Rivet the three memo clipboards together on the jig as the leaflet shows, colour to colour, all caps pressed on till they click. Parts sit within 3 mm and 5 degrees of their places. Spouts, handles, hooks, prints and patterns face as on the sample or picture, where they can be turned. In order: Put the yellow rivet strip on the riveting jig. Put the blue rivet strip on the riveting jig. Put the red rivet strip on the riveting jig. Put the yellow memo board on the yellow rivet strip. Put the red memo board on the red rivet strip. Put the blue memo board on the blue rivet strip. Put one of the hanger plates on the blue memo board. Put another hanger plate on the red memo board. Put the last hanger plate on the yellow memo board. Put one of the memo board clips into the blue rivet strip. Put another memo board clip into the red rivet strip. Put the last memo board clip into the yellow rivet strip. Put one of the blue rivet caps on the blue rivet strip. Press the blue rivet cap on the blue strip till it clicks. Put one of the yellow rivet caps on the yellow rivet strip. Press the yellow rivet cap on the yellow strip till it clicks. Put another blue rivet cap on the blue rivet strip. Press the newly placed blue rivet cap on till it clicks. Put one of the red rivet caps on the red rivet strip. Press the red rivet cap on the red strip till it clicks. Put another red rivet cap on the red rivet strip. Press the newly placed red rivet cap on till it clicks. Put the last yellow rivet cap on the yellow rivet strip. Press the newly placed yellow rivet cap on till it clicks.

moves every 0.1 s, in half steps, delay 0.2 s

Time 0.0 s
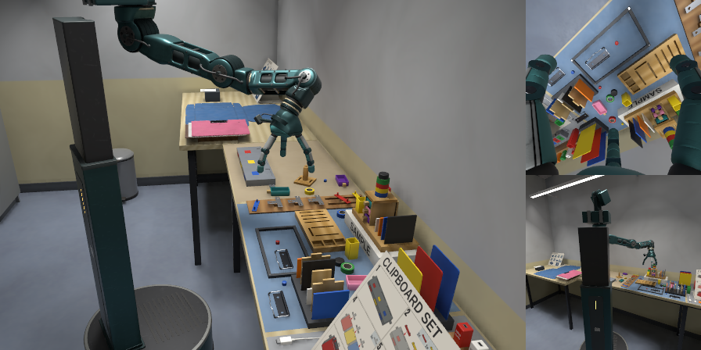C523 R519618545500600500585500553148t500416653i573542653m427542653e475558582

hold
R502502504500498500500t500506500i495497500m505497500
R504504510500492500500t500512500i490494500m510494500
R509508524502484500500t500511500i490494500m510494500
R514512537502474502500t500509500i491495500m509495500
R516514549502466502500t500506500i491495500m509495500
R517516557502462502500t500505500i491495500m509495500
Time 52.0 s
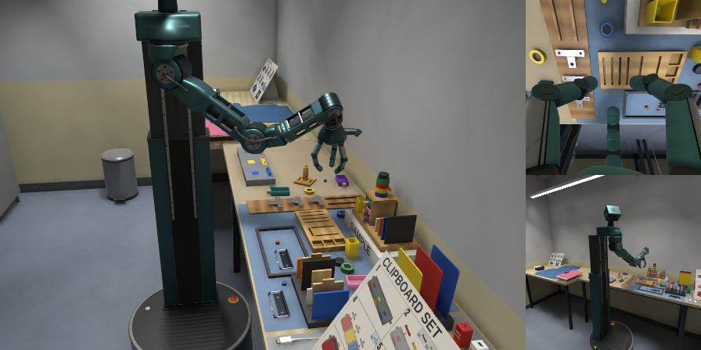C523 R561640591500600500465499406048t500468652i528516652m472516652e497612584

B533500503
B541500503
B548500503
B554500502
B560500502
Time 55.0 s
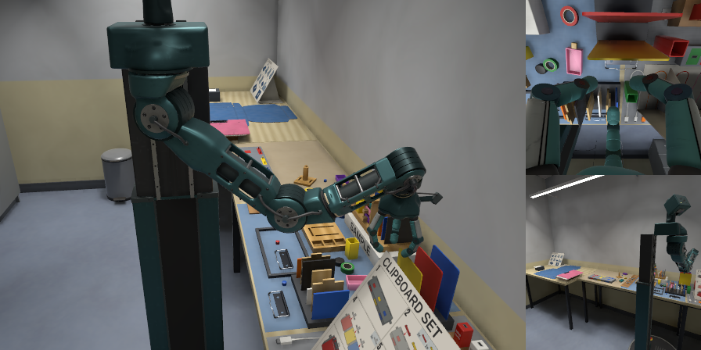C523 R582640469500600500466500406048t500468652i528516652m472516652e518612462

R522498494
R545496488500502500500
R559498484
R555502486
R533502491
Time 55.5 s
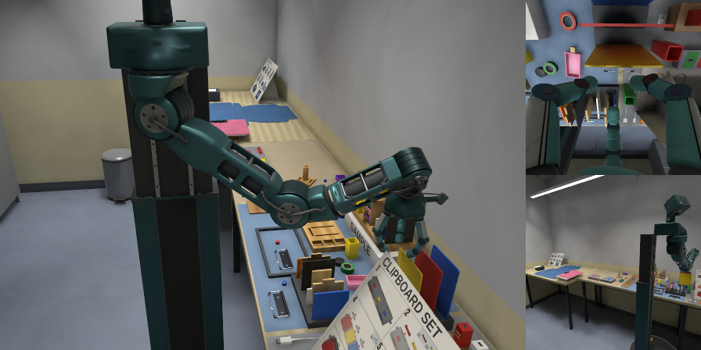C523 R588640467499600500465500406048t500468652i528516652m472516652e523605461

R512498497501502497500
hold
hold
R496510500499498498500t500502500i498499500m502499500
R496522500500498496500t500504500i496498500m504498500
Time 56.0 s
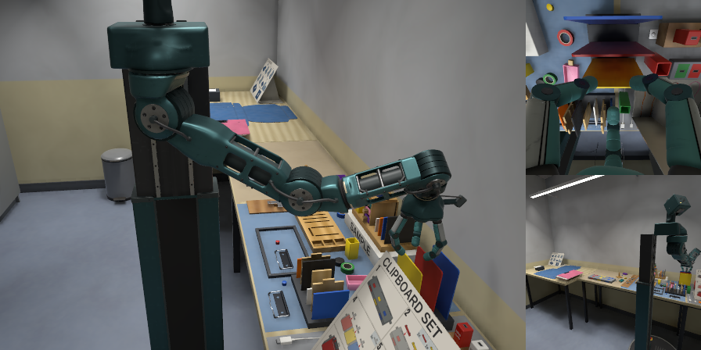C523 R594640466500600500464500407048t500468652i528516652m472516652e525601460

R496534500t500504500
R496540500500500496500t500504500i496498500m504498500
R497542499t500504500i496498500m504498500
R498540501t500504500i496498500m504498500
R500530500t500504500i496498500m504498500
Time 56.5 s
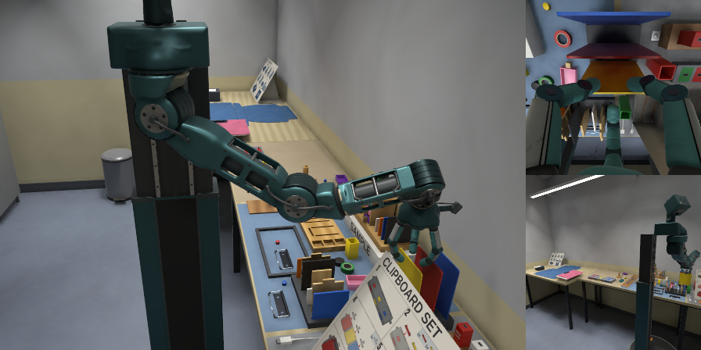C523 R593647466503600500465501406038t500473652i524514652m476514652e522607461

R500520500t500504500i496498500m504498500
R500508500t500504500i496498500m504498500
Rt500504500i496498500m504498500
R500500500t500504500i496498500m504498500
Rt500504500i496498500m504498500
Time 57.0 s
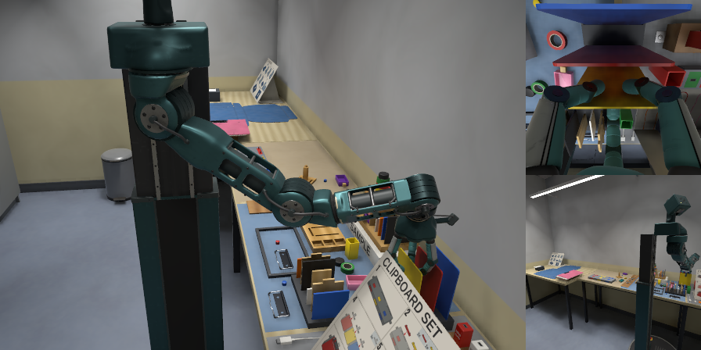C523 R593653466503600500465501406025t500480652i518511652m482510652e521608461

Rt500504500i496498500m504498500
Rt500504500i496498500m504498500
Rt500504500i496498500m504497500
Rt500504500i496497500m504497500
Rt500504500i496497500m505497500
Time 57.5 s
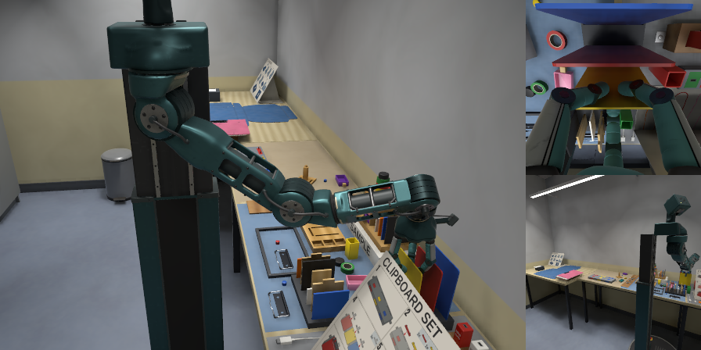C523 R593653466503600500465501406013t500486652i513507653m487507653e521608461

Rt500504500i495497500m505497500
Rt500499500i495497499m500500499
Ri494497499
Rt500512494i485491490m517490489
Rt500524486i473484477m531482477
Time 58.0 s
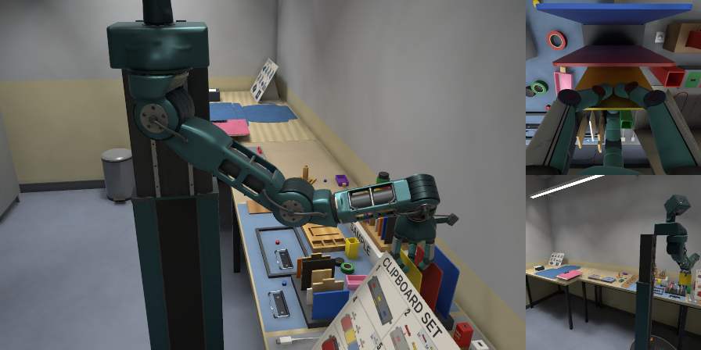C523 R593653466504600500465501406006t500488653i508504653m489506653e521608461

Rt500530479i465480464m540477464
hold
R500492500m538478464
R500482500
R500468500
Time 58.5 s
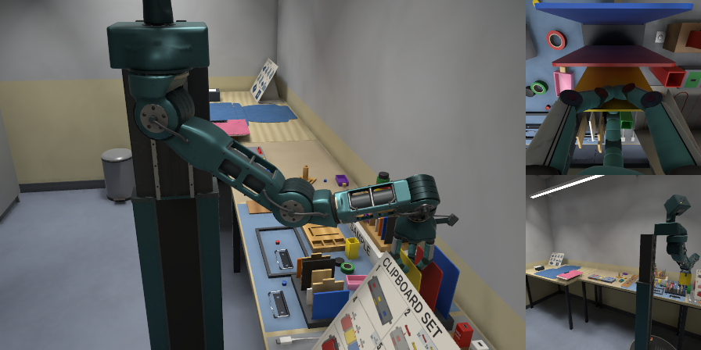C523 R593653466503600500465501406000t500494650i505503652m491505652e521608461

R498460501501500497500
R493458499503502492500
R488464497504502485500
R478478495506500475500
R471492494507500468500
